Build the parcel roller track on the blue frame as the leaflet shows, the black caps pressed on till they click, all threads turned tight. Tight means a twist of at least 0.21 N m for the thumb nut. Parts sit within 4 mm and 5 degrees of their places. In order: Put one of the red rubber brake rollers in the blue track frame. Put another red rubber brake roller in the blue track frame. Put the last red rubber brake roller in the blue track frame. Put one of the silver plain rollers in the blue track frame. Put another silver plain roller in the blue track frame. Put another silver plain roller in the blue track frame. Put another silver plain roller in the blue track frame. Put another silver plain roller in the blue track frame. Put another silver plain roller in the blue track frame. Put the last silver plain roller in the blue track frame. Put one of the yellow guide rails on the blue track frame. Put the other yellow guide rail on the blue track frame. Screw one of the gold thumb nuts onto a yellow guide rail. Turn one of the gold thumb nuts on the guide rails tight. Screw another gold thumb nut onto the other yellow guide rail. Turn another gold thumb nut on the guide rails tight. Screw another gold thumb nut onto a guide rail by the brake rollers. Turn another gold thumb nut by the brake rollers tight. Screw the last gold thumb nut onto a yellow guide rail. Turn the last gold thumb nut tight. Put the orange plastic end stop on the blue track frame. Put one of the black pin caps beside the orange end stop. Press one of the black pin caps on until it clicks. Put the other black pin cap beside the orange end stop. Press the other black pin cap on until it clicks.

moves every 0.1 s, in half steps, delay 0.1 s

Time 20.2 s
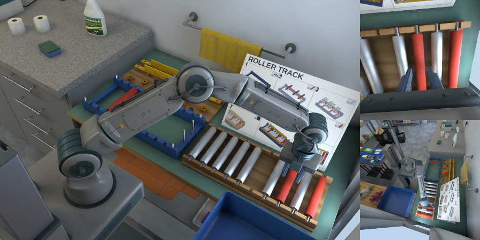C544 R594708401500600500585500447036e512622414

hold
R500508500
R500520500
R500536500
R500544500e506520511
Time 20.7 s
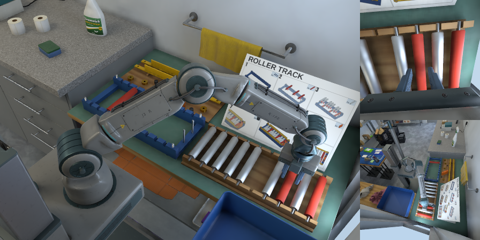C544 R594712401500600500585500447036e513624414

R500538500
R500524500499500498500
R500510500
hold
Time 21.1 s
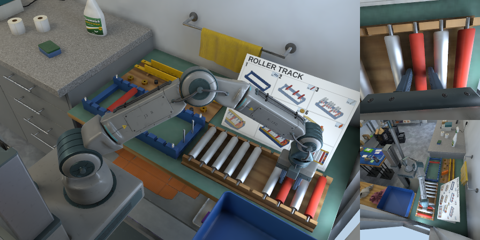C544 R594718401500600500585500447036e514626416

R500500500
R500500500500500500464
hold
hold
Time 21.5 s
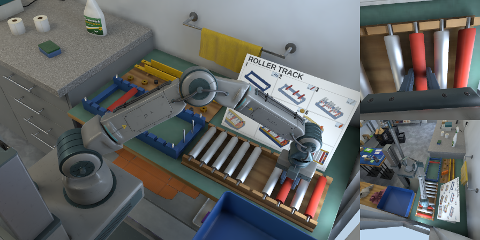C544 R594718401500600500585500447027e514626416

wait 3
R500488500
R500474500
R496452501
R489438506
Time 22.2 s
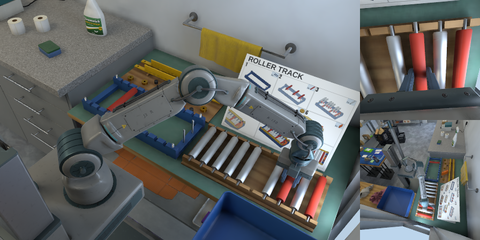C544 R594713401500600500585500447027e513624416

R469426519
R444424536
R424436552500502500500
R411456559
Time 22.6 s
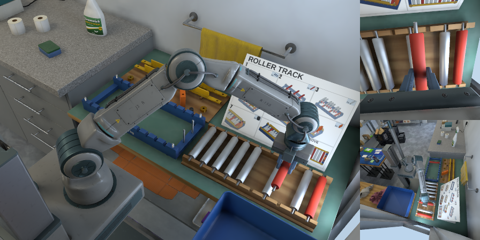C544 R584699407501600500584499446027e502610420

R407474562e421436539
R404484562e421444536
R402492563e424450529
R402498563e425454521
